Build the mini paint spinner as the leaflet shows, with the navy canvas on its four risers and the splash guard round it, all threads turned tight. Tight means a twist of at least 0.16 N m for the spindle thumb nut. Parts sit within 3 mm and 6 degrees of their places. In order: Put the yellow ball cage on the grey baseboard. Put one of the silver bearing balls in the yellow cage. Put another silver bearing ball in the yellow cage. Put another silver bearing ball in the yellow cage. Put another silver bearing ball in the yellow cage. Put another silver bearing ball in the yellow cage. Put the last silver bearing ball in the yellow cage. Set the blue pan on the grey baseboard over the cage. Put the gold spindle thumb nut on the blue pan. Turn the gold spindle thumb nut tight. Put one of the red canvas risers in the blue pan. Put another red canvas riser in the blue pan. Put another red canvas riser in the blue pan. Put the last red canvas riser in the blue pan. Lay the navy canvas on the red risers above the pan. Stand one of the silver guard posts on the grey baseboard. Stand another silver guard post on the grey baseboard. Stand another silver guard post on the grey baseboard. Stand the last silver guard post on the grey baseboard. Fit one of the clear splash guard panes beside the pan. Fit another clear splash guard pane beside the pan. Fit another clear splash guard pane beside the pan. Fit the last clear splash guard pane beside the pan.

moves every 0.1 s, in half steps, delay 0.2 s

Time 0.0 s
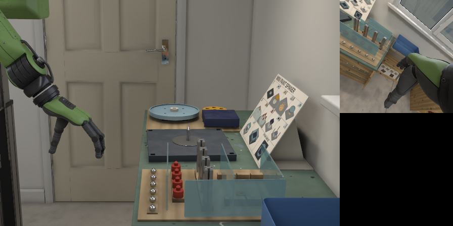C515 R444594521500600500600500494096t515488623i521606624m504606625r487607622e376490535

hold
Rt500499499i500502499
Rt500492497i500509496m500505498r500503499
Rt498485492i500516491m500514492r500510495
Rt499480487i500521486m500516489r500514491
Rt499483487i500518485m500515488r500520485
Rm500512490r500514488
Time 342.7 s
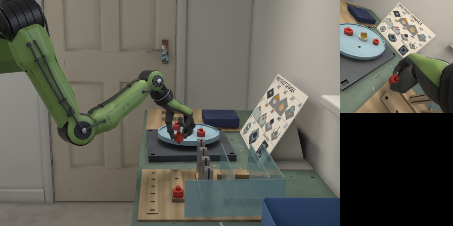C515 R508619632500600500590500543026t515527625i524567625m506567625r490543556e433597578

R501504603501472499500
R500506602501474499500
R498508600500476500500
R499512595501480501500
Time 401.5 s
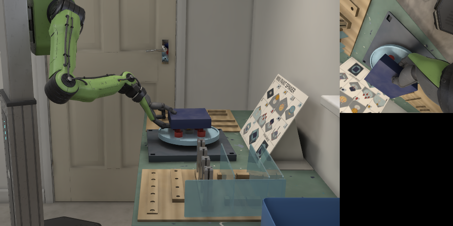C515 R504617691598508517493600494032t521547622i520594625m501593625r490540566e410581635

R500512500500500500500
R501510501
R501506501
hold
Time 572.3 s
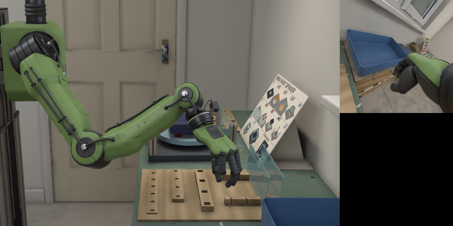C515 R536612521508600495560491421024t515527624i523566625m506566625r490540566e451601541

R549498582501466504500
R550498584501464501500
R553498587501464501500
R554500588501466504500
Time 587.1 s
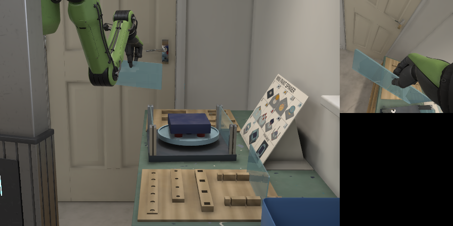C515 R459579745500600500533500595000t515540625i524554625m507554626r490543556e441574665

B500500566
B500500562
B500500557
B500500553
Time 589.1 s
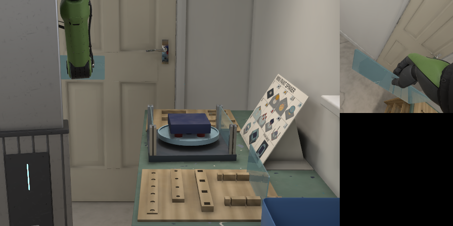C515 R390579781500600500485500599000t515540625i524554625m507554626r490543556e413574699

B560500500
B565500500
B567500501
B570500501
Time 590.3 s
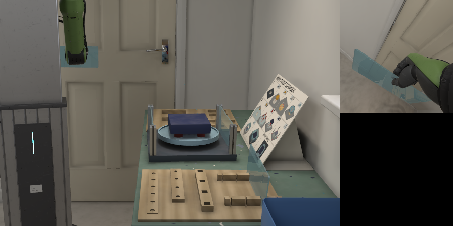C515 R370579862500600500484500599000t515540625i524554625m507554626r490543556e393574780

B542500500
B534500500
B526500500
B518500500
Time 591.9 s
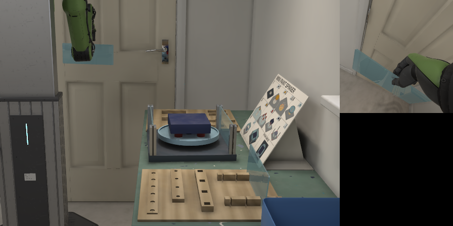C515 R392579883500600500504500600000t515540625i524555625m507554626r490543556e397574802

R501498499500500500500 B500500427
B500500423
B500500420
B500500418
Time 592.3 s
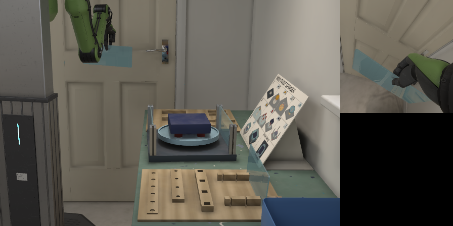C515 R420579872500600500525500597000t515540625i524555625m507554626r490543556e407574792

B500500417
B500500417
B500500417
B500500418
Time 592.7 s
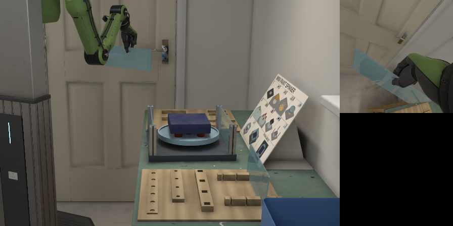C515 R449579852500600500548500588000t515540625i524555625m507554626r490543556e417574778

B500500419
B500500421
B500500425
B500500429
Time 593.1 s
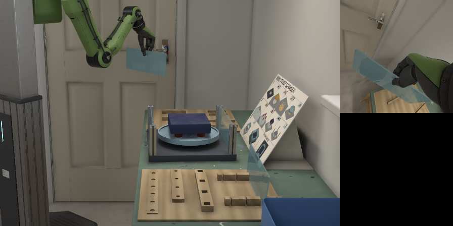C515 R471579825500600500568500573000t515540625i524555625m507554626r490543556e422574761

B500500434
B500500439
B500500445
B500500451
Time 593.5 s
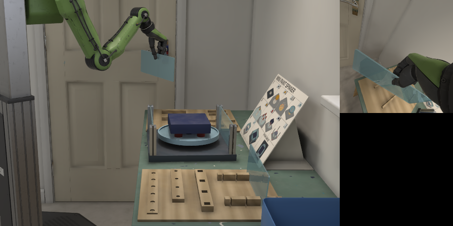C515 R484579802500600500580500560000t515540625i524555625m507554626r490543556e424574746

R499500501 B500500458
Rt501512495m499494497 B500500465
B500500473
B500500481
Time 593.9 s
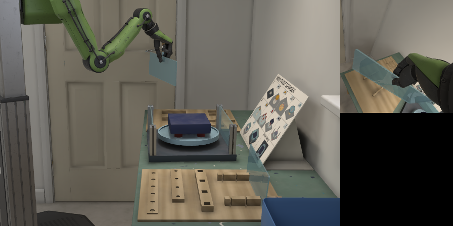C515 R491579782500600500588500547000t515540625i524555625m507554626r490543556e423574735

B500500489
R500498503
hold
hold
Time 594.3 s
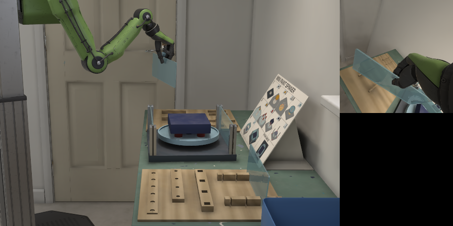C515 R493579773500600500591500541000t515540624i524555625m506554626r490543556e422574731

hold
hold
R504500483500508500500
R509502462500516500500
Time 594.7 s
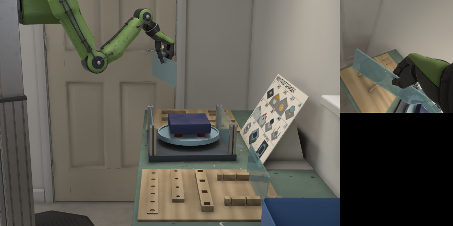C515 R493579773500600500591500541000t515540624i524555625m506554626r490543556e422574731

R515506441499524499500
R519506425499530499500
R520506418499536499500
R522506416499538499500
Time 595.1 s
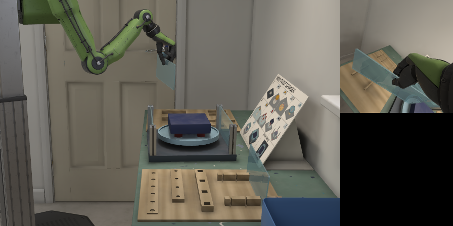C515 R495580764500600499596500528000t515540624i524555625m506554626r490543556e423574725

R522506416497538500500
R520506418497538500500
R519506419497536500500
R520506420497536500500
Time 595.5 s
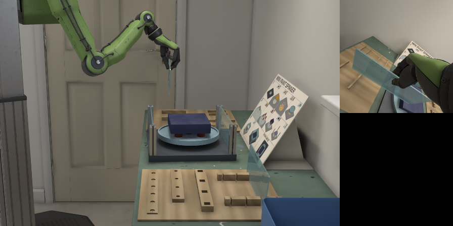C515 R500581746500600499600500501000t515540624i524555625m506554626r490543556e426573710

R520506423497536500500
R519506425499538499500
R518504427499538499500
R517504429497536500500
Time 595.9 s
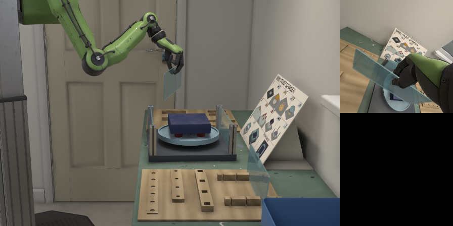C515 R503583732500600497597499477000t515540624i524555625m506554626r490543556e428569697

R517504432497536500500
R517504434497538500500
R516502437497538500500t500512496i499493497
R515504436497538500500
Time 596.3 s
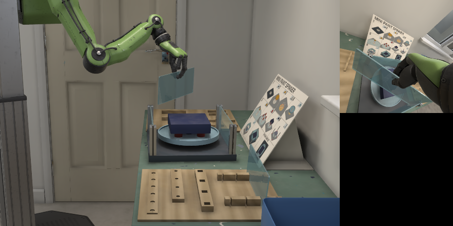C515 R508584715499600496585499448000t515540624i524555625m506554626r490543556e431565689

R515504439497536500500
R513502440499536501500
R513502440499538501500
R515504441497538500500
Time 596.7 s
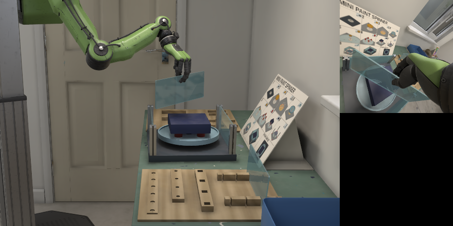C515 R511586701498600496567498426000t515540625i524554625m506554626r490543556e434561685

R515502441497536500500
R513502440497536500500
R515504439499538501500
R515504436499536501500
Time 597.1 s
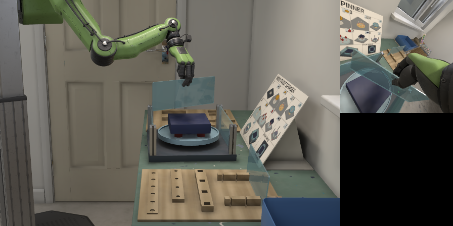C515 R514587690496600496547498412000t515540625i524554625m506554626r490543556e439556683

R517504432497536500500
R519506425497534500500
R521506415499526501500
R521506412499518501500
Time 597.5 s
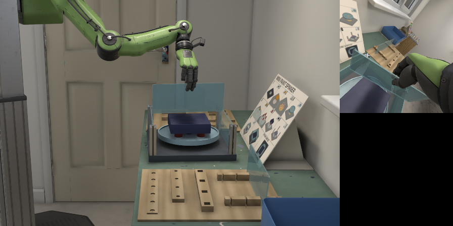C515 R518588674494600496518498402000t515540625i524554625m506554626r490543556e444551683

R515504430499510501500
R508502452
R503500476499500499500
hold
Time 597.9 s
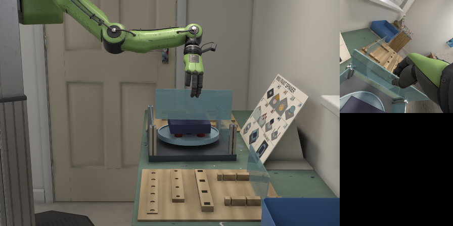C515 R522590659492600497506497400000t515540625i524554625m506554626r490543556e450545682

hold
hold
hold
hold
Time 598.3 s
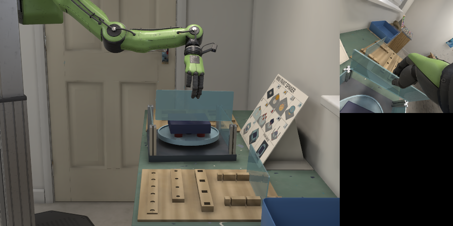C515 R523590656492600496506497400000t515540625i524554625m506554626r490543556e450544681

hold
hold
hold
R499500499501502501500
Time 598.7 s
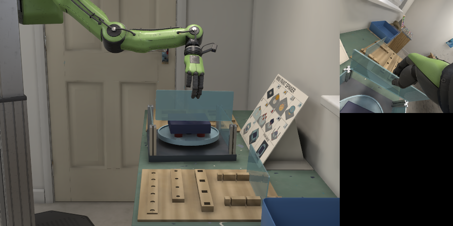C515 R523590656492600496506497400000t515540625i524554625m506554626r490543556e450544681

R500504497503504503500
R500506497504504504500
R500506497504502504500
hold
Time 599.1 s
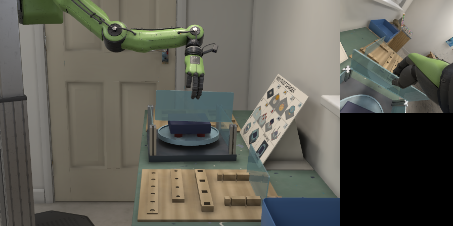C515 R523590656491600497504498400000t515540625i524554625m506554626r490543556e451543682

hold
hold
R499504501501502501500
R500508500
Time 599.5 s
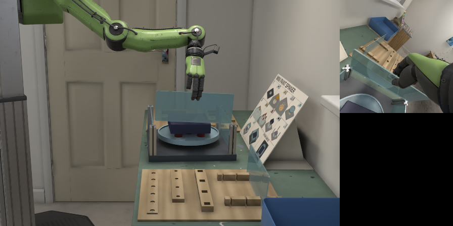C515 R523591655489599499504500400000t515540625i524554625m506554626r490543556e452542683

R500508500501500501500
R500506500t502513496i498495498
R500506500
R500506500501500499500
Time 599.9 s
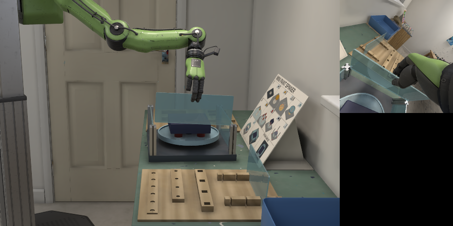C515 R522593655488599501503501400000t515539625i524554625m506554626r490543556e452542683

R503504500
R506502500
R504502499503500500500
R503504500
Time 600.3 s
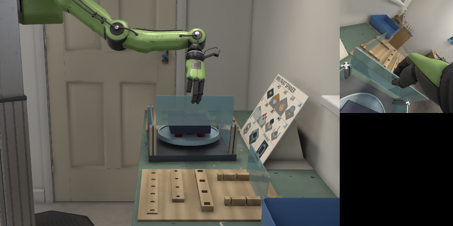C515 R523594655489599501503502400000t515540625i523554625m506555626r490543556e453542684

R500510500
R500516500
R500518503
R497520505
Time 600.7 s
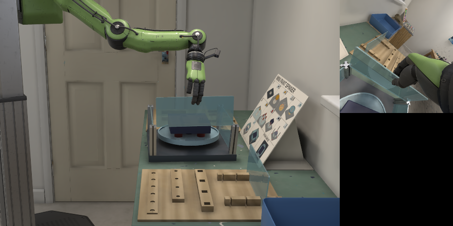C515 R523596655489599502503503400000t514540625i523554625m506555626r490543556e453541684

hold
R503508503
hold
hold
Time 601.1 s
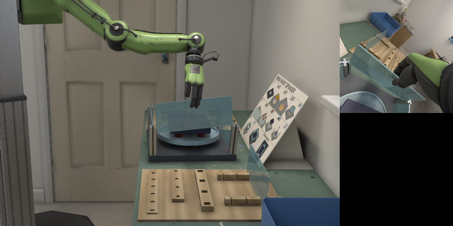C515 R522598655488599502503503400000t513540625i523554625m506555626r490543556e453543685

R504494502
R505486503500500500500
R504480502
R501478501499500501500
R500476500
R499476499
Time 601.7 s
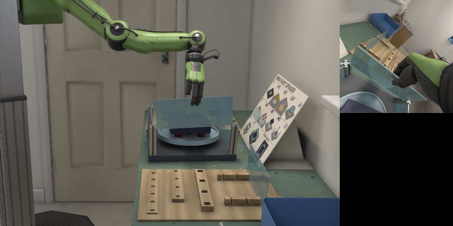C515 R523596656488599502503502400000t514540625i523554625m506554626r490543556e453542684

R499476499
R497480500499500501500t504513496
R499488501
hold
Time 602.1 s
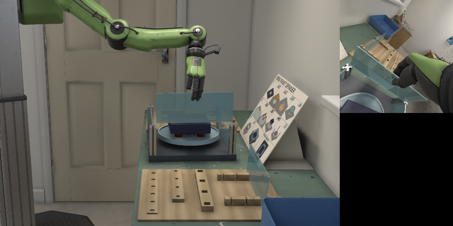C515 R523592655488599501503502400000t514540625i523554625m506554626r490543556e453541683

hold
hold
hold
R498502504497498497500
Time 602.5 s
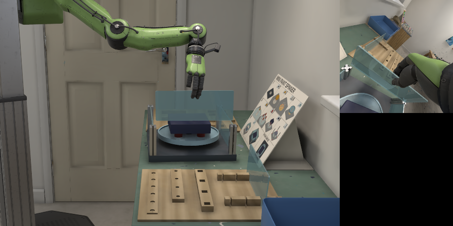C515 R522590655487599501503501400000t515540625i523555625m506554626r490543556e453541683

R497504505495494497500
R495506507495492497500
R494506505496492498500
hold
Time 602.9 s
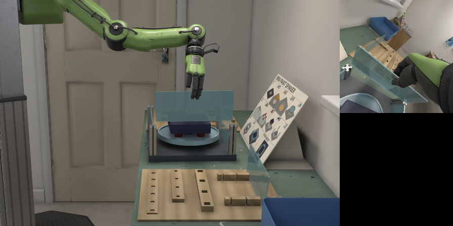C515 R522591656489599499505499400000t515540625i523555625m506554626r490543556e451542682

R500500503
hold
hold
hold
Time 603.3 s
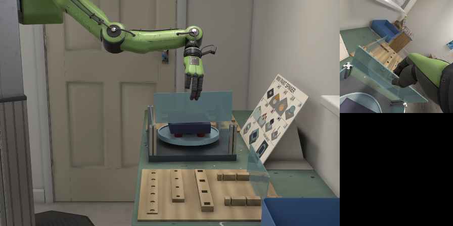C515 R522591656489599496508497400000t515540625i523555625m506554626r490543556e450544681

R500500500499500499500
R500504500
R500506500500500497500
R500506500
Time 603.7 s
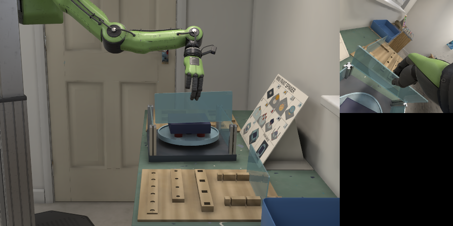C515 R522592657490599496508497400000t515540625i523555625m506554626r490543556e450544681

R500506500
R497506500
R496504501
R493502501499500501500
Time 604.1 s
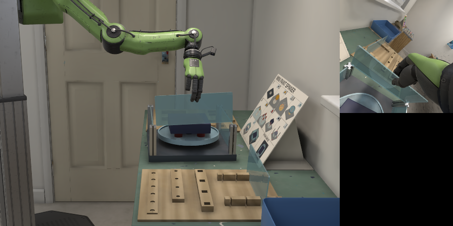C515 R522593656491600496508497400000t515540625i523555625m506554626r490543556e449545681

R494502502
R499504501
R500510500
R500514500501500499500
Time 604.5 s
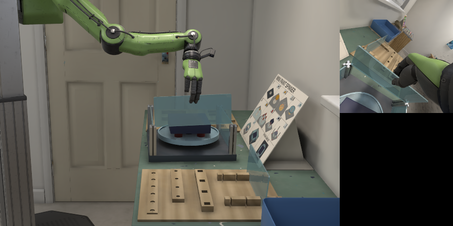C515 R521594656490599496508496400000t515540625i523555625m506554626r490543556e448545681

R503516497
R506514498503500500500
R504508499503500500500
R503502500
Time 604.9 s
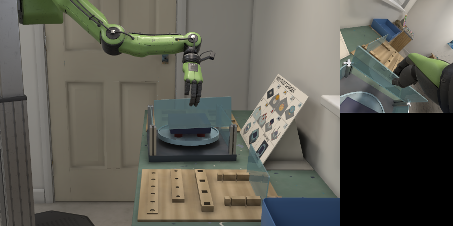C515 R521597656491600496508497400000t515540625i523555625m506555626r490543556e448546682

hold
hold
R499500501
R499508501e499512499
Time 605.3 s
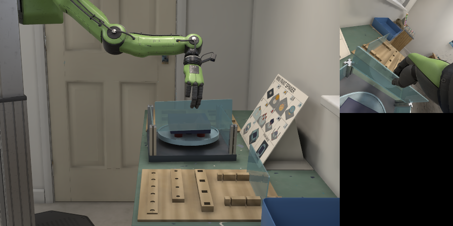C515 R522599656491600498508499400000t515540625i523555625m506555626r490543556e449545683

R500524500e499528499
R500540500e500540500
R501548501e500544500
R501548501e499546501
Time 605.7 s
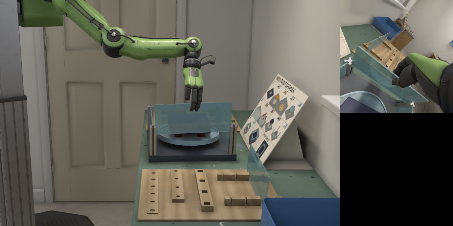C515 R522603656491600498508498400000t515540625i523555625m506554626r490543556e449548683

R500538500e499544499
R500522500e500530497
hold
hold
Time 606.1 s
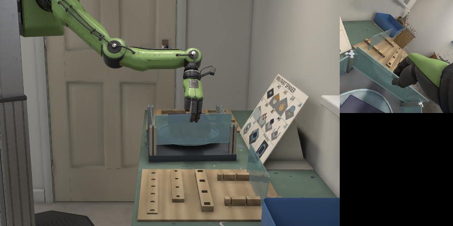C515 R522612656491600498508499400000t515540625i523555625m506554626r490543556e449558683

hold
hold
hold
R499504501
R499514501e500516500
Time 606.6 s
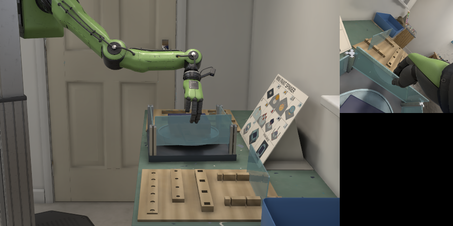C515 R522613656491600498508498400000t515540625i523555625m506554626r490543556e449560683

R500530500e500532500
R500538500e500542500
R501536501e500538500
R501524501e500526500
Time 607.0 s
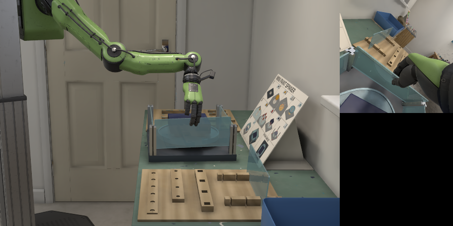C515 R522616656491600498508498400000t515540625i523555625m506554626r490543556e449563683

hold
hold
hold
hold
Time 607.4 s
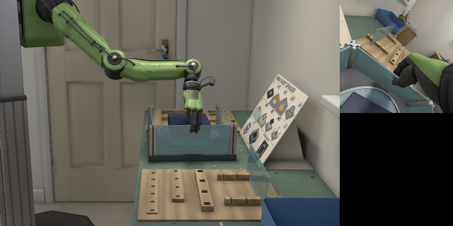C515 R522622656491600498508499400000t515540625i523555625m506554626r490543556e449569683

hold
Rt502508498i499496499m500496498
Rt500501500i500499500m500499500
Rt500499500i500501500m500501500
Rt500498500i500503500m500503500
Rt500497500i500504500m500504500
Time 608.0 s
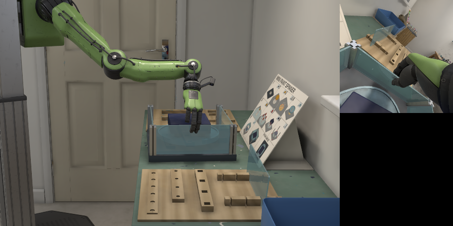C515 R522622656491600498508499400001t515539625i524555625m507555626r490543556e449569683

Rt500493500i500506500m500506500r500499501
Rt500489499i500510500m500509499r500499505
Ri500507500r500497507
Rt500495499r500498507
